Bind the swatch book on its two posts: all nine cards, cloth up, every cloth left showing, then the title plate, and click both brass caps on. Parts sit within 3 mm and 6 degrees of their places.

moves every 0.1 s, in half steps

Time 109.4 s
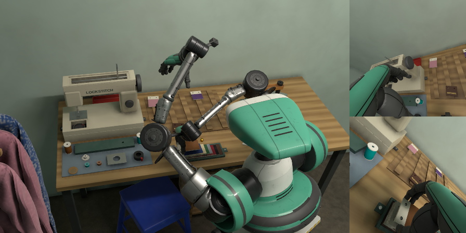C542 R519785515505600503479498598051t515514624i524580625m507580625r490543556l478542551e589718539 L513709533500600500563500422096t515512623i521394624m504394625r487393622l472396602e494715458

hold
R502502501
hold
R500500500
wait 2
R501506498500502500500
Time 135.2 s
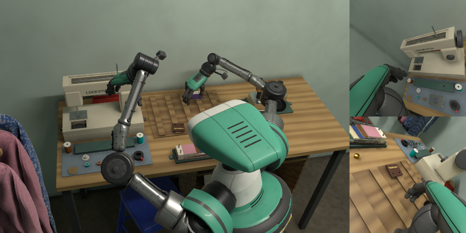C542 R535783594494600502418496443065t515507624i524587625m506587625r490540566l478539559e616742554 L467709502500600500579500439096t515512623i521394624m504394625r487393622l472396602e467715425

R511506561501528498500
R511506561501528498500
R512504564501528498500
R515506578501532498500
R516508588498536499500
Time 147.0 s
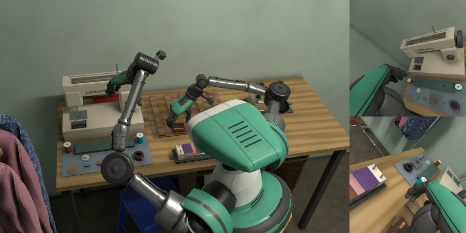C542 R517781548497600502412499452065t515507625i524587625m507587625r490540566l479539560e620742552 L467709502500600500579500439096t515512623i521394624m504394625r487393622l472396602e467715425

R497520547500558500500
R497518543500552500500
R497516538502546501500
R498512529502534501500
R498508518502522501500
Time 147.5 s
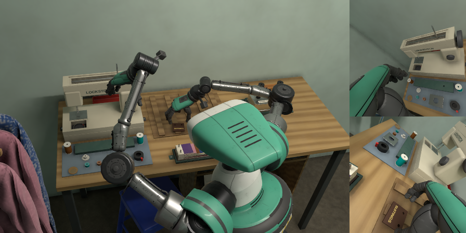C542 R516786558498600503400498491065t515507625i524587625m507587625r490540566l479539560e624743551 L467708502500600500579500439096t515512623i521394624m504394625r487393622l472396602e467715425

hold
R500500500500502500500
R500500500
hold
hold
hold
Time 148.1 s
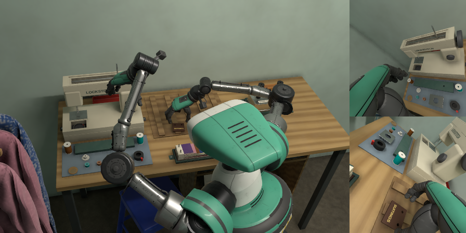C542 R516786558498600503400498493065t515507625i524587625m507587625r490540566l479539560e625743550 L467709502500600500579500439096t515512623i521394624m504394625r487393622l472396602e467715425

R501508498
R502520501
R502532501
R501536503
R502532501
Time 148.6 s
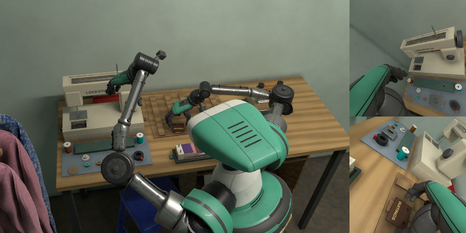C542 R516792558498600503400498493065t515507625i524587625m507587625r490540566l479539560e625744550 L467709502500600500579500439096t515512623i521394624m504394625r487393622l472396602e467715425

R500522500
R501514498
R501508498
R500502500
R500500500
Rt500502500i499497500m500497500
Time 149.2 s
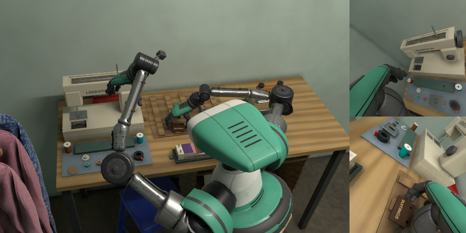C542 R516796559498600504400498493065t515507625i524587625m507587625r490540566l479539560e625744550 L467708502500600500579500439096t515512623i521394624m504394625r487393622l472396602e467715425

Rt500507500i499492500m500492500
Rt500511500i500488500m500488500
Rt500505500i500494500m500493500
Rt500504500i500500499m500500499r500500499
Rt500511499i499499500m500498499r500500497l500500498
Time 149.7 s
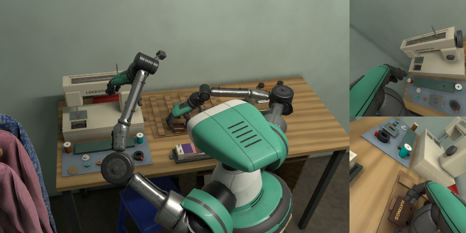C542 R516796558498600504400498493053t515511625i524580625m507580625r490541566l479539560e625744550 L467709502500600500579500439096t515512623i521394624m504394625r487393622l472396602e467715425

Rt501516498i499495500m500495499l501500497
Rt501514498r500500497
Rt501515498i500490499m499490498r500500497l501501497
hold
Rr500500497l500500498
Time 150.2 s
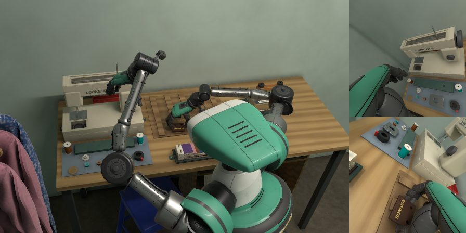C542 R516796558498600504400498493051t515514625i524580626m506580625r490540561l479540555e625744550 L467709502500600500579500439096t515512623i521394624m504394625r487393622l472396602e467715425

R500498500l500500498
R500492500r500501497l500501498
R499484497500498500500
R498474492500490500500
R498464485500482500500r500501498l500501498
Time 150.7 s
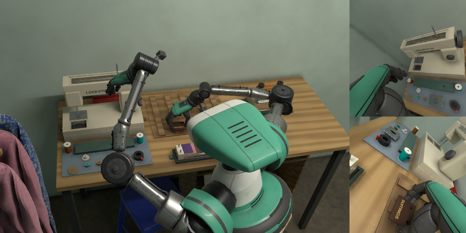C542 R516792557498600503401498489051t515514625i524580626m506580625r490541558l479541553e625744551 L467709502500600500579500439096t515512623i521394624m504394625r487393622l472396602e467715425

R495456474500470500500
R493452462500458500500
R491452457499450502500r500501499
R491458454500446500500
R490468451498444499500
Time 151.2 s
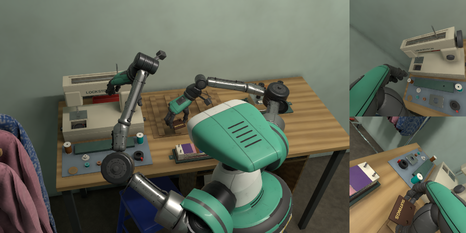C542 R514781547496600503414498449051t515514625i524580626m506580625r490543556l478541551e619743553 L467708502500600500579500439096t515512623i521394624m504394625r487393622l472396602e467715425

R490478451498442499500e458492514
R492490453500442500500
R490496451500444500500
R490500451498444499500
R490500451498444499500
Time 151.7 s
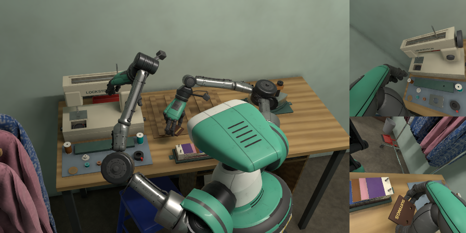C542 R512779534496600500451498413051t515514625i524580626m506580625r490543556l478541551e606742556 L467708502500600500579500439096t515512623i521394624m504394625r487393622l472396602e467715425

R492502453500444500500
R493502451500444500500e443498505
R491500450500444500500e438496501
R490500451500446500500e437498499
R492500455498448499500e438500497
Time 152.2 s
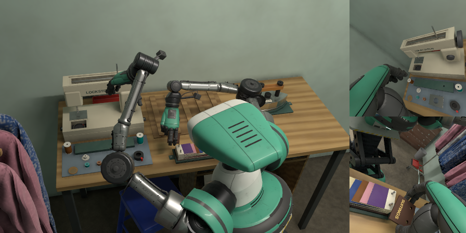C542 R509779521497600498499498400051t515514625i524580626m506580625r490543556l478541551e590742557 L467708502500600500579500439096t515512623i521394624m504394625r487393622l472396602e467714425

R493502462498454499500
R494500472500468500500
R497498482500480500500
R501500491 L503498499
hold
